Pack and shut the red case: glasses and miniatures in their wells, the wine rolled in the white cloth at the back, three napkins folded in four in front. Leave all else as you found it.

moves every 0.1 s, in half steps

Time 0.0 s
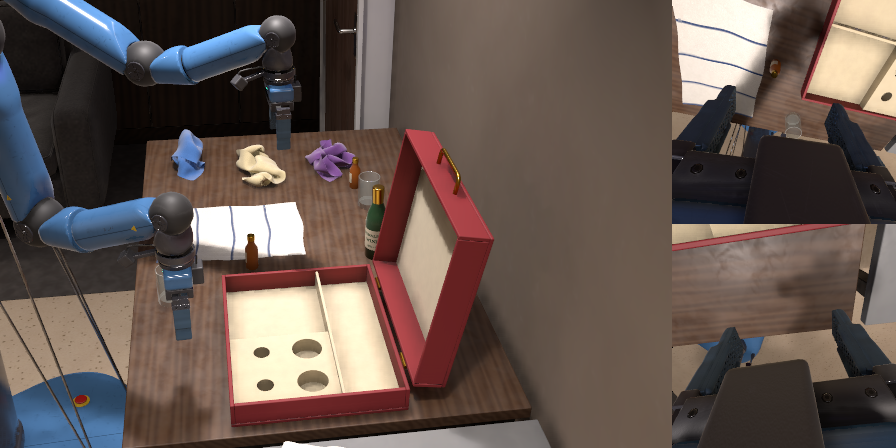C532 R436747563500600500521500402094e367713594 L477704669500600500521500402094e403669688

hold
R505496496499504496500 L500498504499496496500
R516490492499508492500 L498498511499492492500
R527484485497514486500 L495496519497486486500
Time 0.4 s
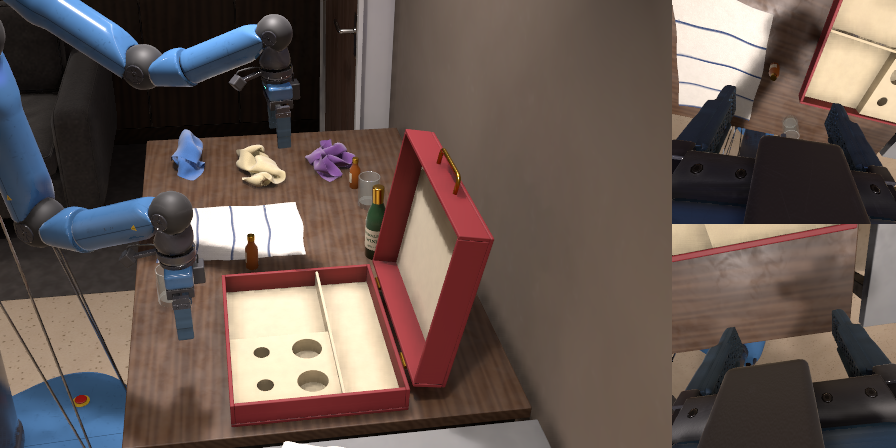C532 R439746562504600499517498401094e367712594 L476703670504600499525498403094e401671688

R536478477495520482500 L495494526497480482500
R539474474495524481500 L494494530496476480500
R539474474494524479500 L493492531496476478500
R539472474495524481500 L491492531495476481500
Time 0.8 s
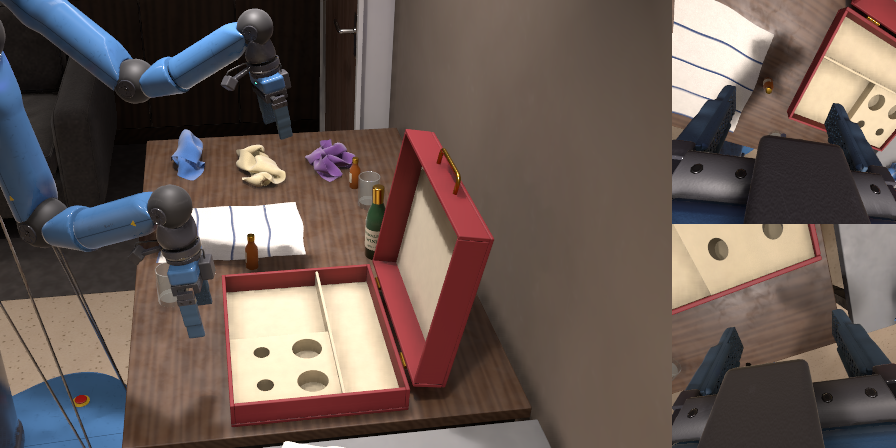C532 R447740556518598493499493400094e369712592 L475702677520598498541490409094e395681692

R537468473498526484500 L489494532494474485500
R532466472504528488500 L489494532493472488500
R528466474507528491500 L486494531490472491500
R527464475508528493500 L484492530489472494500
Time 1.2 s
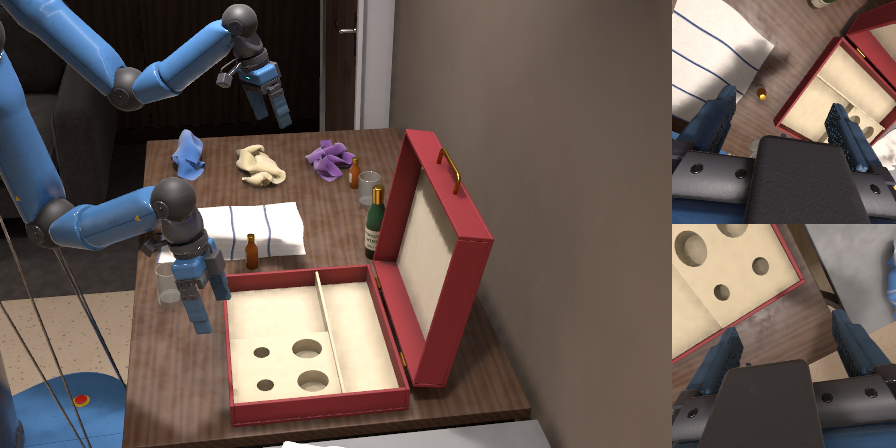C532 R454733550525596491477497403094e374710589 L472700684529596497558480421094e390688696

R528460474508530493500 L483492533489470494500
R528460474508530493500 L483492533490470491500
R527462475508530493500 L483494533490472491500
R525462475507530491500 L485492534491472493500
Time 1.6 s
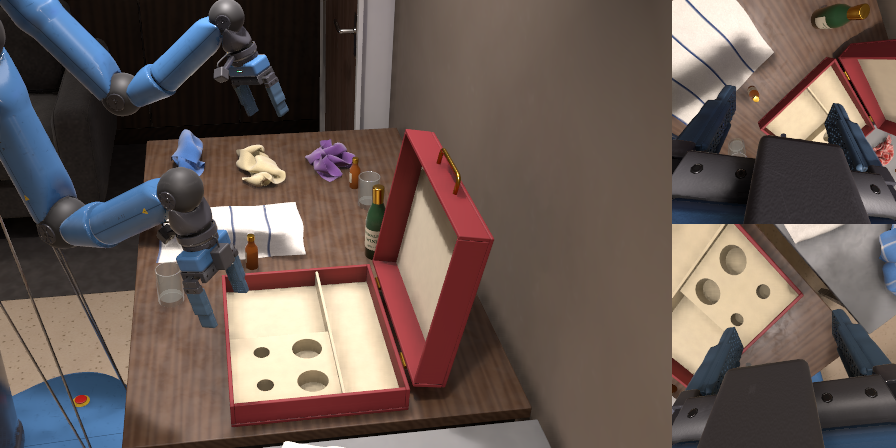C532 R461724544528596491455505411094e382707584 L468699691536593497572470438094e385693700

R526460473507530491500 L484492532491472493500
R528460472508530493500 L483492533490470491500
R528460474508528493500 L483492534488470492500
R527460475508528493500 L483492534489472494500
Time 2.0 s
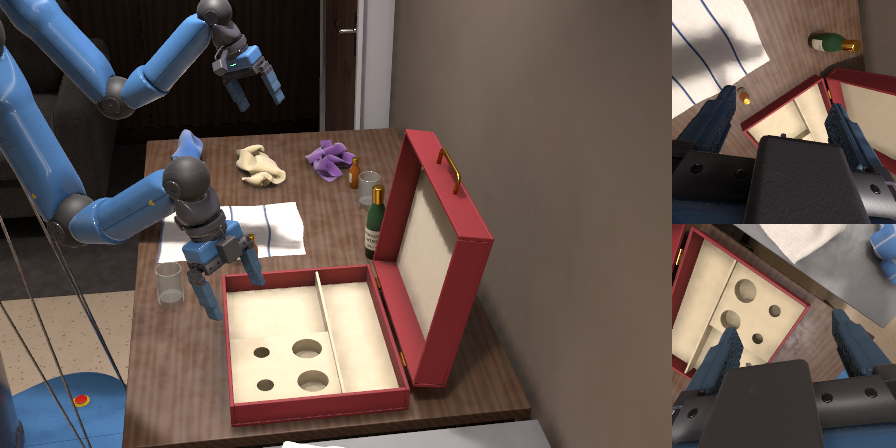C532 R467716539532594490437513424094e388703579 L465697698542591498582461458094e381697703

R526462473508530493500 L483492534491472493500
R526462473508530493500 L484492532490470491500
R526460473508530493500 L483492533490470491500
R526460473507530491500 L483494533491472493500
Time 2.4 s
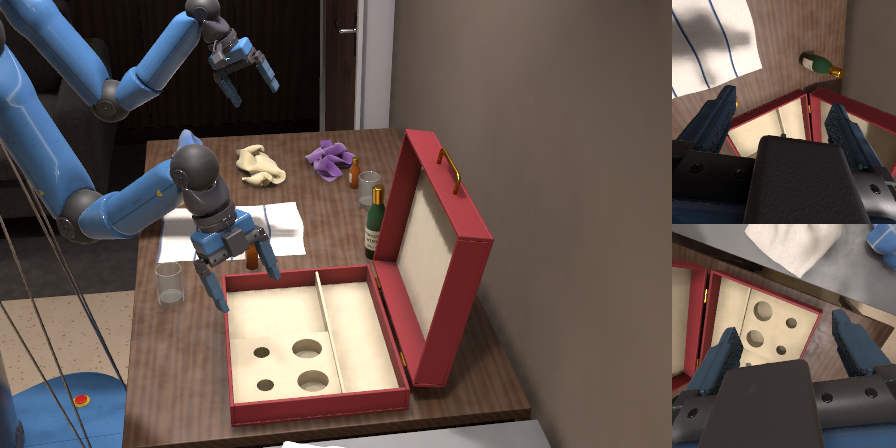C532 R473707533534593488422521441094e395697574 L461695706548588501586453481094e376700706

R526460473505530492500 L483492534489472494500
R526460473506528493500 L483492534488472492500
R527462475508528493500 L483492534490472491500
R524468478508526493500 L486494529493474492500
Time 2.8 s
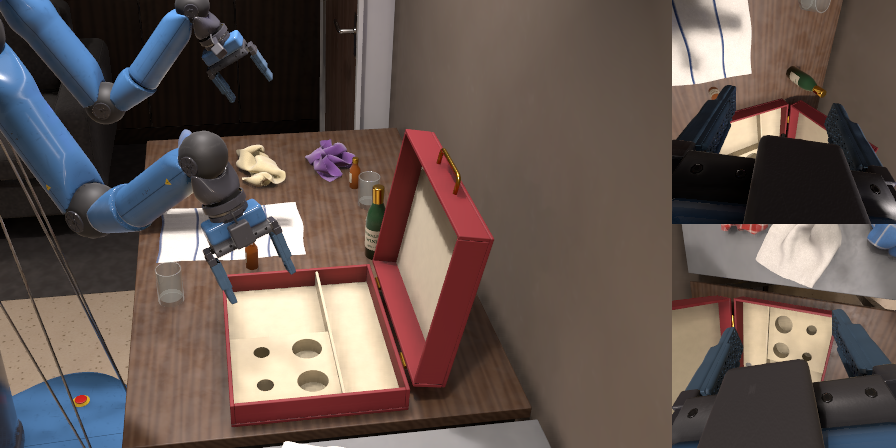C532 R479699527537592485412529461094e401691570 L458694713553585505585447503094e372702708

R517474483504518494500 L489494521494480496500
R509484490501510497500 L494496511497490497500
L498500505
hold
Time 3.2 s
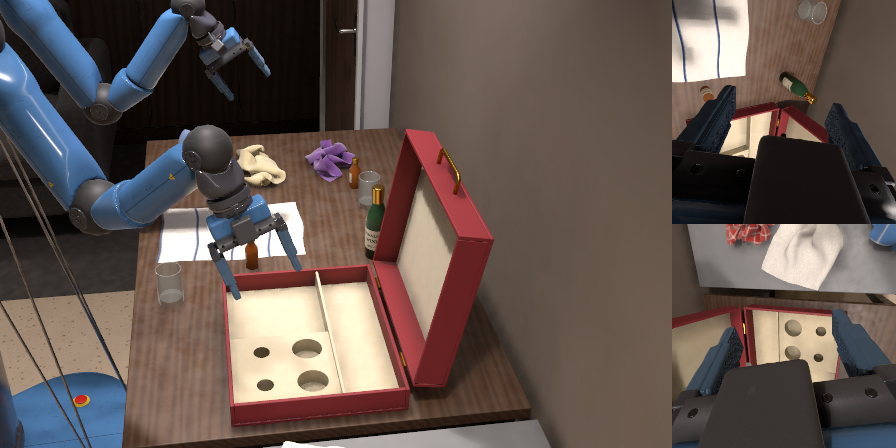C532 R480696525537592484410531468094e403689568 L457693715554584507583445510094e371703709

R500500500
hold
R496498495497504499500 L493498509503496501500
R489496487494510496500 L482498526508490503500
R481494479488516496500 L471498548515486505500
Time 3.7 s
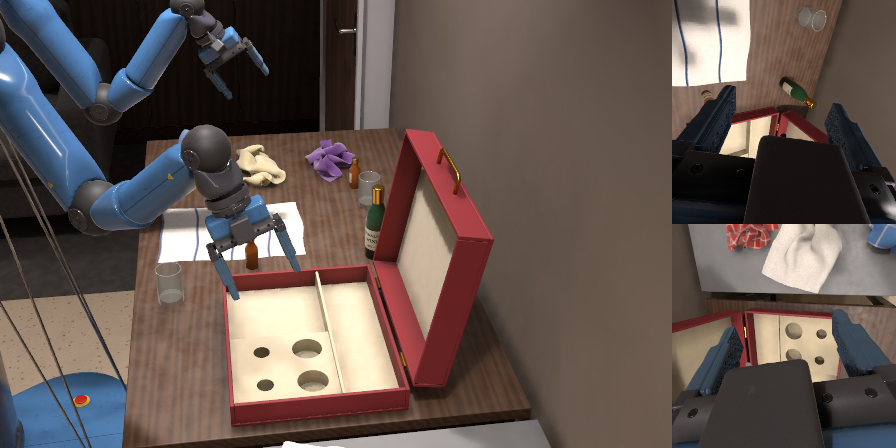C532 R480696523538591481410531470094e402690569 L455693718553584511583446512094e370703709

R474492472484520498500 L463496564522482507500
R471490470483524496500 L457494570524478508500
R471490468481524495500 L457496570524476508500
R471492468481524495500 L457498572524476508500
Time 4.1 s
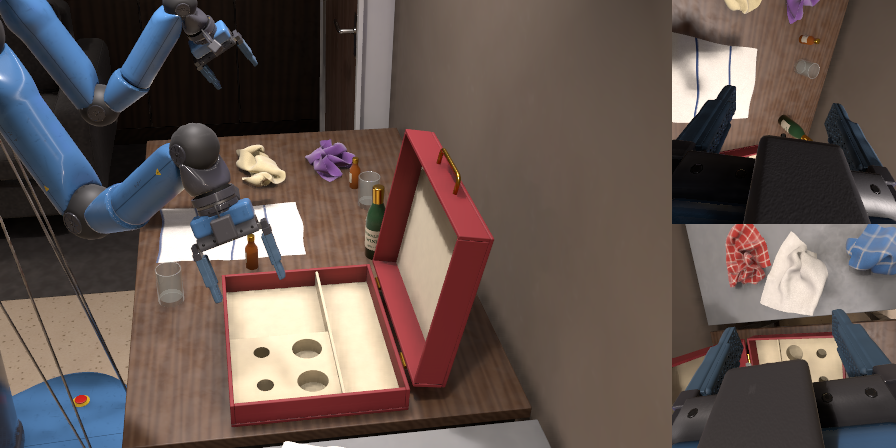C532 R474694517536586463407531482094e399693571 L446692733545583533584448516094e368705710

R471492468481526496500 L455494573524476508500
R471490468481526496500 L455492571524476508500
R471490468481524495500 L455494571524476508500
R469490469481524496500 L455494571524476508500
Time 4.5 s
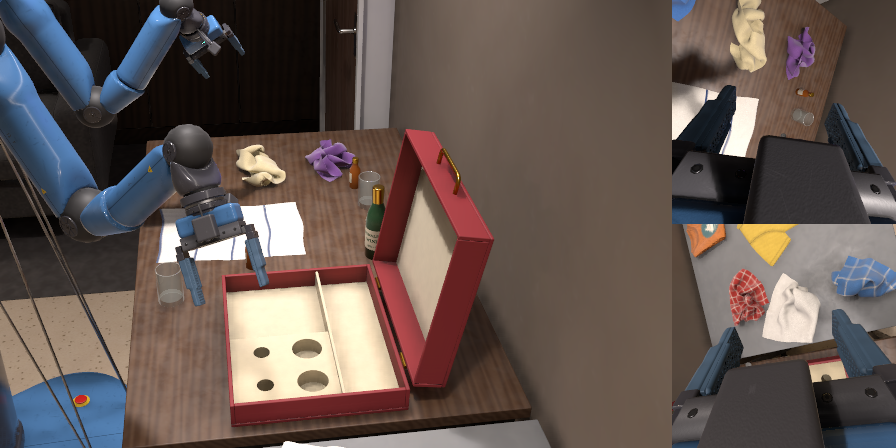C532 R467692510530578445406533495094e396696574 L436691749533577554584449521094e364706711

R469488469481524496500 L454492569524478508500
R469490469481524495500 L454492569524478508500
R469490469481524495500 L454492569524476508500
R473490474484522498500 L460492558522480507500
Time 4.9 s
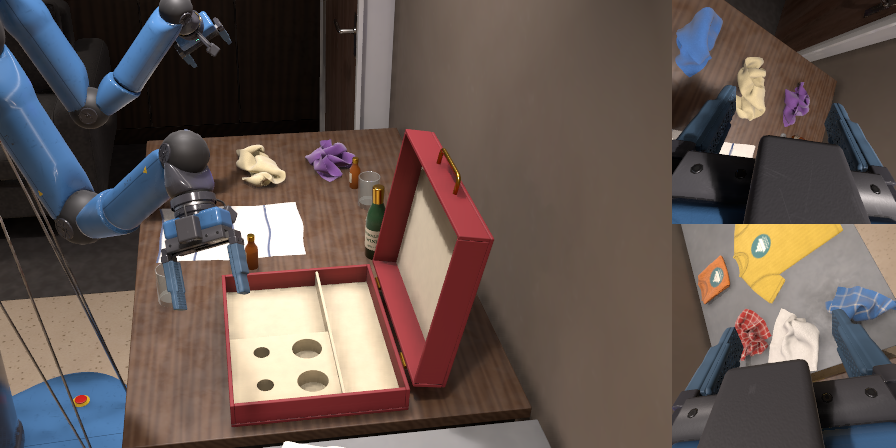C532 R461690504522570432407536506094e393699576 L427690762520569570582450526094e361708713

R480494482489516498500 L472494543517486504500
R489498489493510498500 L484498525510490503500
L493500509
R500498500
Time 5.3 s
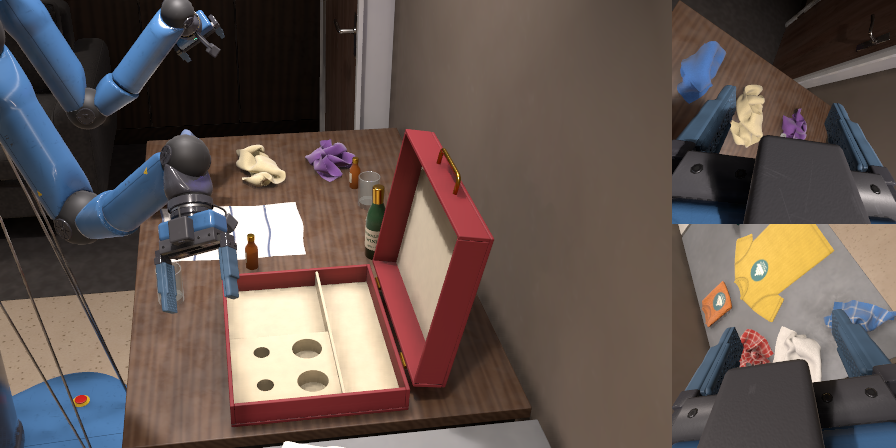C532 R457689500516564425409538513094e393699576 L422689770511562578581449529094e359708713

hold
hold
B502500497
B507501488
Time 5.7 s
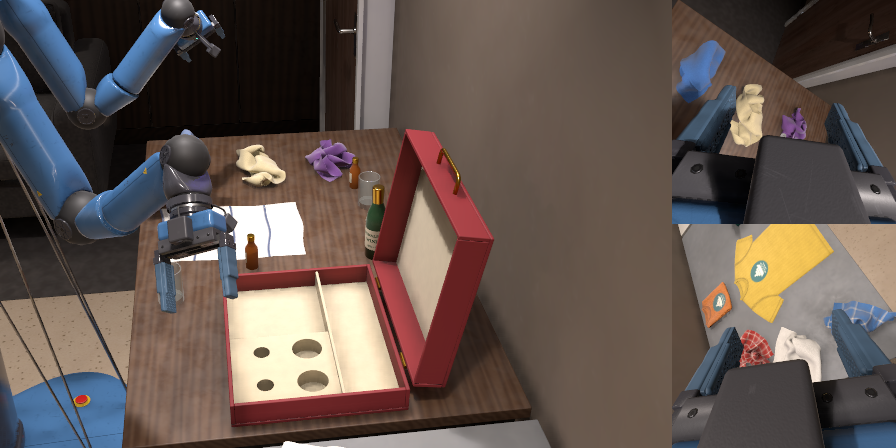C532 R457689500515564425409538514094e393699576 L423689770511562578581449528094e360708713

B514502476
B521503465
B526504457
B529504451
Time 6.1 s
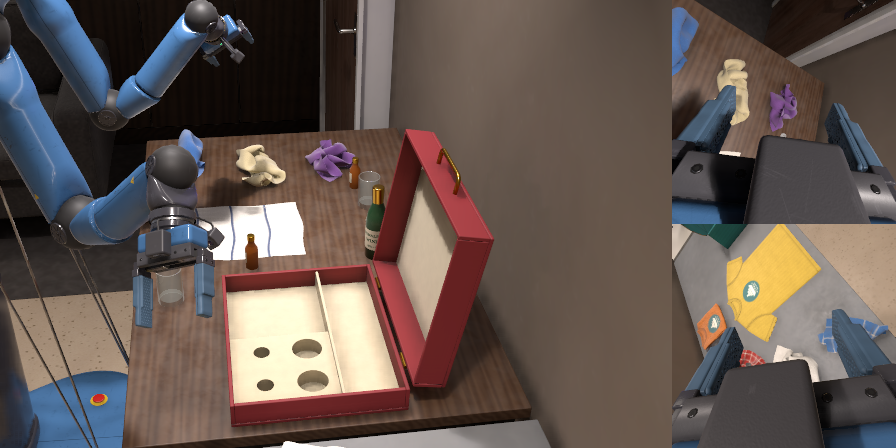C532 R448689488506564424411538524094e393699572 L445689760520562576584449519094e374708712

B532504448
B532504447
B530504449
B526503455
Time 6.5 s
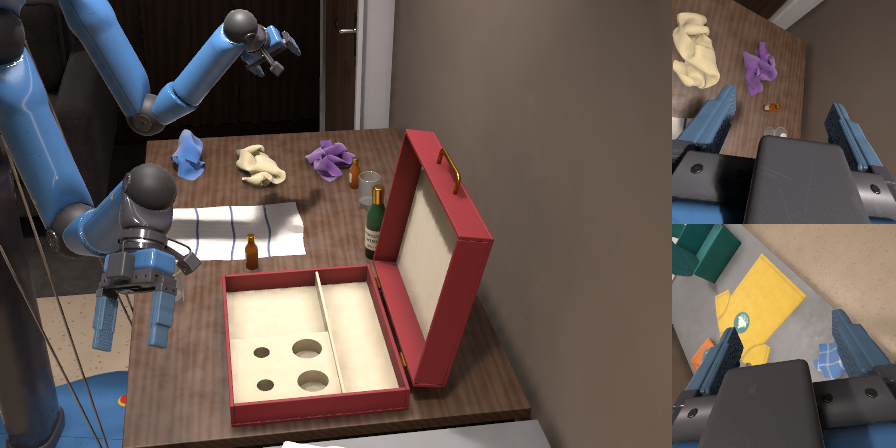C532 R436689475496564423415538537094e393699565 L472689745530562573586450507094e396708706

B522503463
B516502472
B510502483
hold
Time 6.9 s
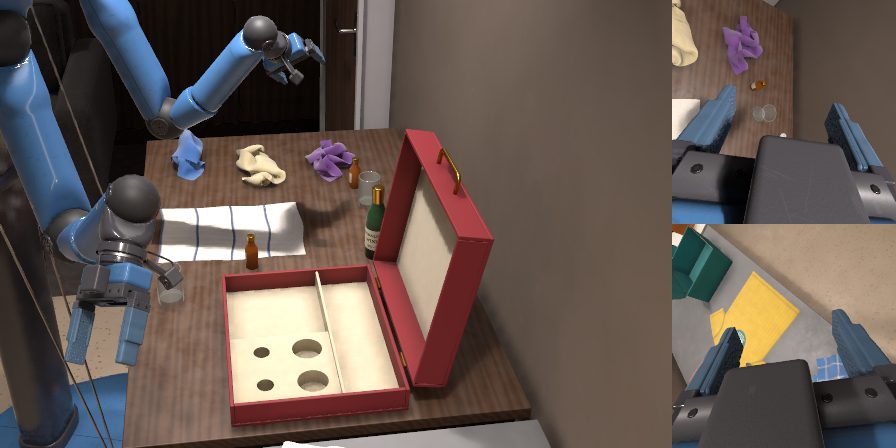C532 R428690468489564424419538544094e392699561 L487689733536562570586450499094e408708702

hold
hold
hold
hold
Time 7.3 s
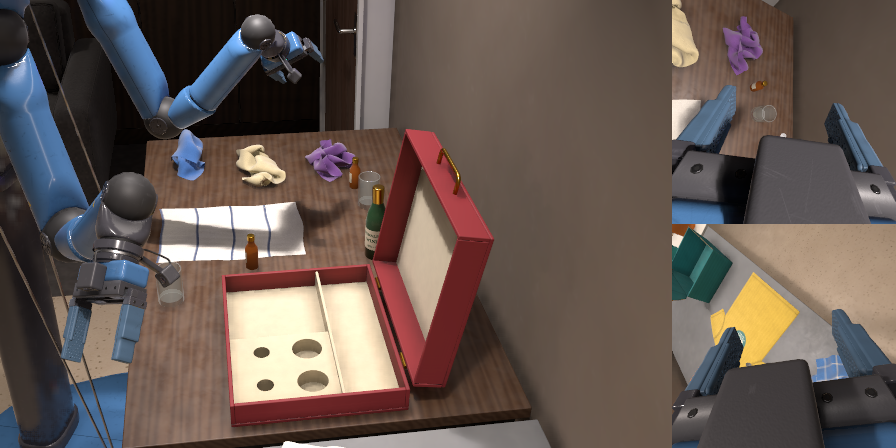C532 R427689468489564424419538544094e392699562 L486689734537562570586449499094e408708702

L504500499
hold
hold
hold
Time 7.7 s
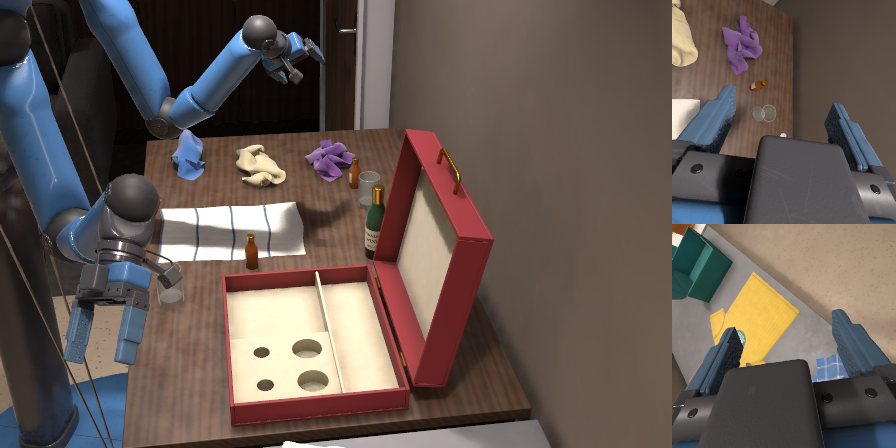C532 R427689468489564424419538544094e392699562 L487689734537562570586449499094e408708702

R502504512501492504500
R509512524505484507500
R514520535505476509500
R517526545506470510500
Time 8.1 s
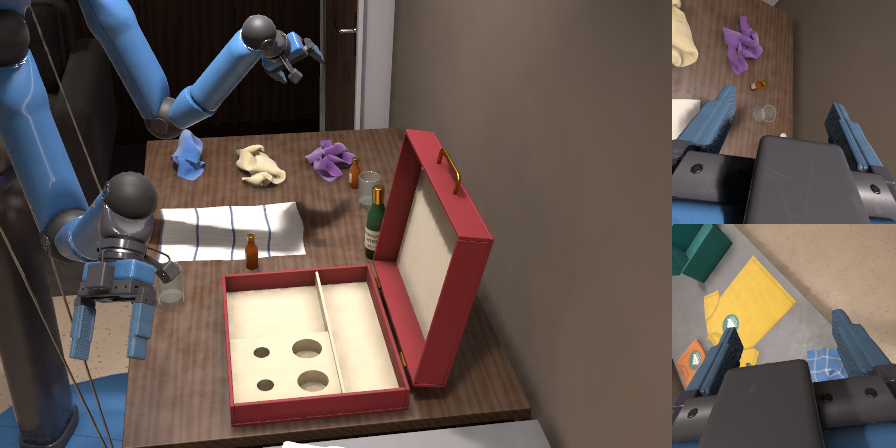C532 R429692473494566425413533536094e391702565 L486689734537562570586449499094e408708702

R519526548509468512500
R517526549510468513500
R516526547510468513500
R516528547509468512500
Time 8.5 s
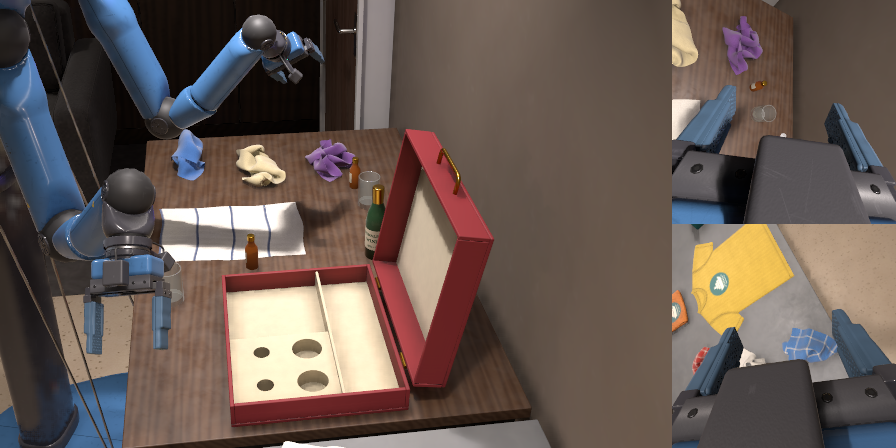C532 R433698485507571430403521512094e387706571 L486689734537562570586449499094e408708702

R516526547507468512500
R517528549508468514500
R517528549510468513500
R517526549509468512500
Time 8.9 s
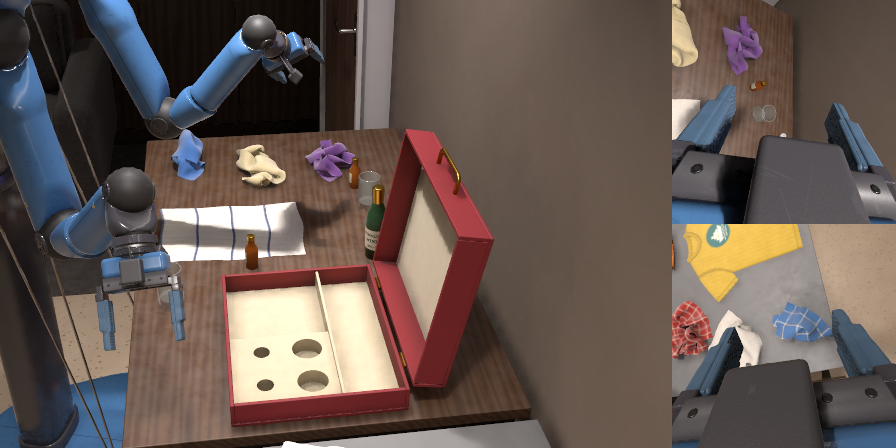C532 R437705496516576438401511488094e383708577 L487689734537562570586449499094e408708702

R517526549509470512500
R515526550509470512500
R515528550510468513500
R517528549510468513500
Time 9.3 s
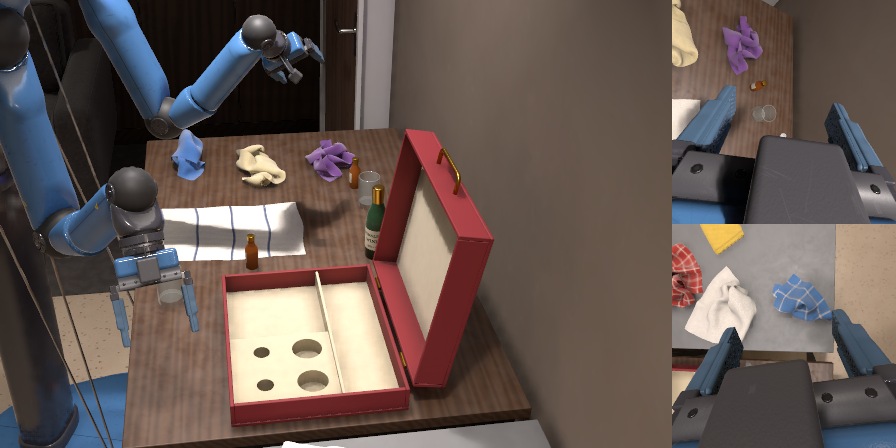C532 R440710505522581446405504468094e381710581 L486689734537562570586449499094e408708702

R515528550509468512500
R515526550509468512500
R515526550509468512500
R513528551510468513500
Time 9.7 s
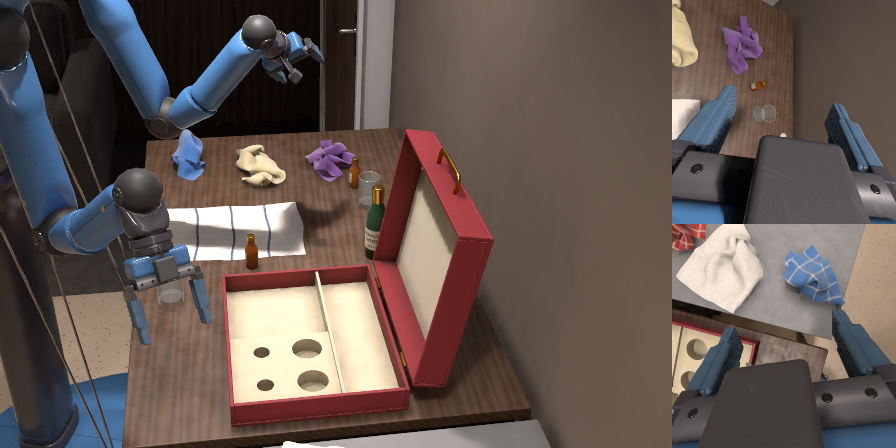C532 R444717518526587459418498443094e379711584 L487689734537562570586449499094e408708702

R514526553510468513500
R515526550509468512500
R515526550509468512500
R513526551508468514500
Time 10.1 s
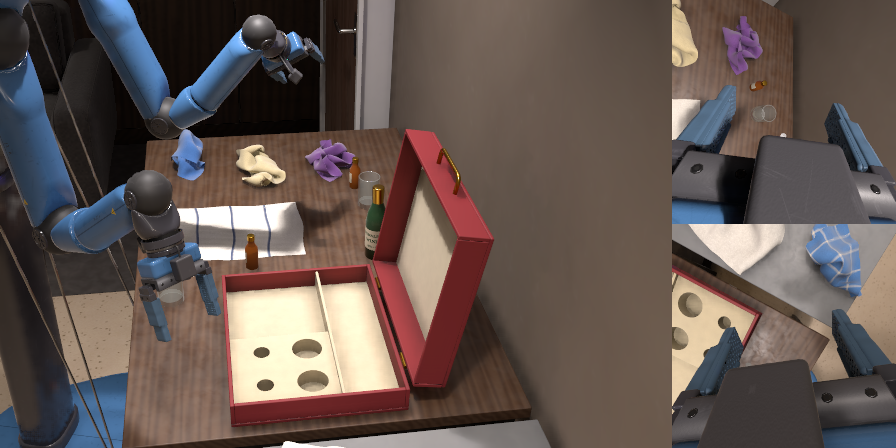C532 R448723529526592471434495425094e378712586 L487689734537562570586449499094e408708702

R513526551508468514500
R511528551509468512500
R511526551509468512500
R512526549509468512500
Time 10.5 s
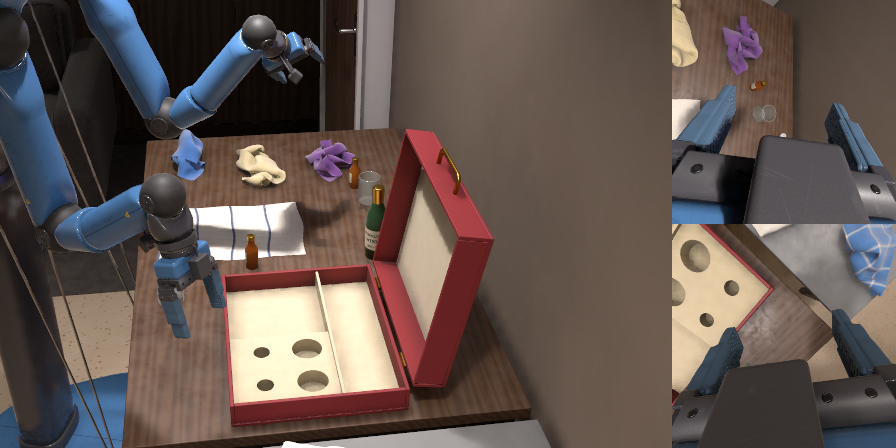C532 R450729540522596483455494411094e379712588 L487689734537562570586449499094e408708702

R513526551510468513500
R512524547509470512500
R508518538508476510500
R506512526505484507500
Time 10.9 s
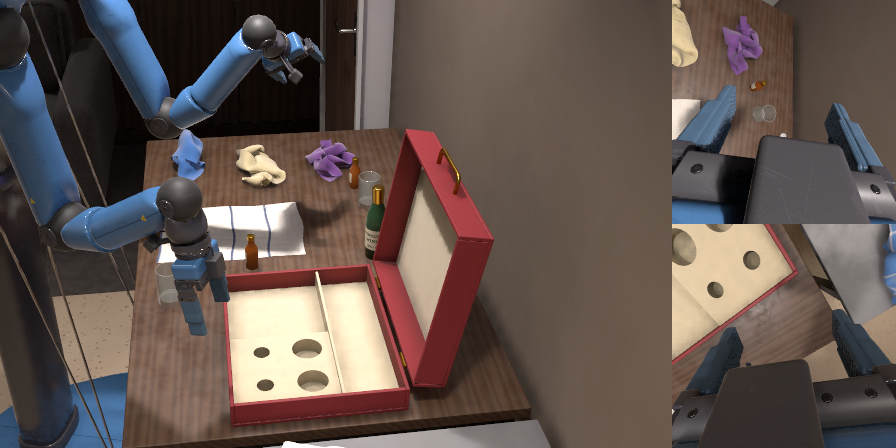C532 R453734550517598492475497403094e380712589 L487689734537562570586449499094e408708702

R503506514501492504500
hold
hold
hold
hold
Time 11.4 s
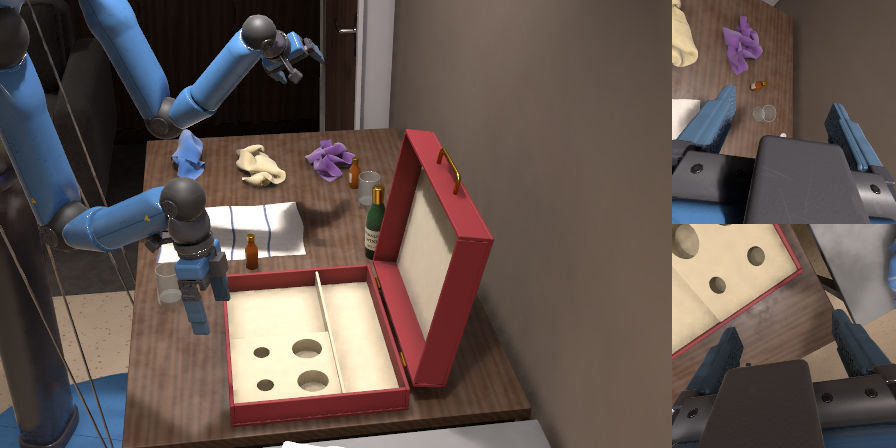C532 R453734551516598493477497403094e381712589 L486689734537562570586449499094e408708702

R488502518500494500500
R477506539502490499500
R465510559502486499500
R455512571501482497496
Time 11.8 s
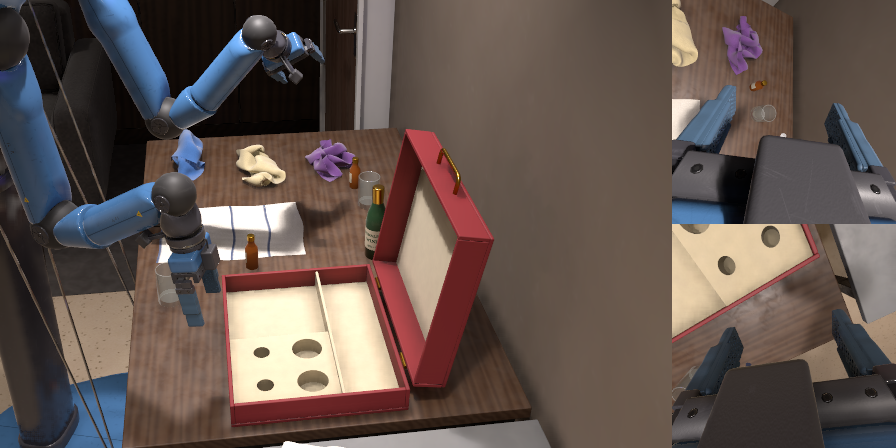C532 R447736560517598495486498401094e374713593 L487689734537562570586449499094e408708702

R450514575501480497500
R452514575502480499494
R454514574502480499500
R452514576502480499500
